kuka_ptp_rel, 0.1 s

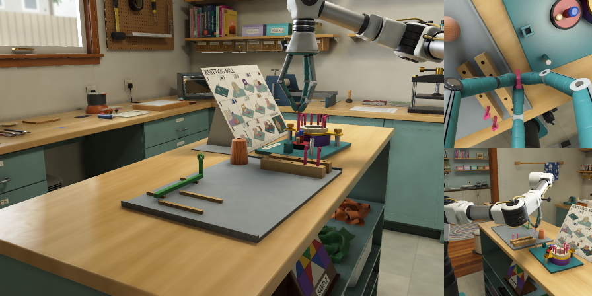R joints 104 65 -79 92 -86 107 5, 530 -348 161, 2 2 -100, -92 -39 -3, 4, tips 0 -7 199, 8 4 199, -7 4 199. Torso joints 280. Camera 278 780 311, 39 -89 -23, -92 -39 -1

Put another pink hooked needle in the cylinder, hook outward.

PTP_REL {A1 -0.18, A2 1.14, A3 0.30, A4 -1.92, A5 -0.62, A6 -0.12, A7 -12.31}
GRIP(0.0)
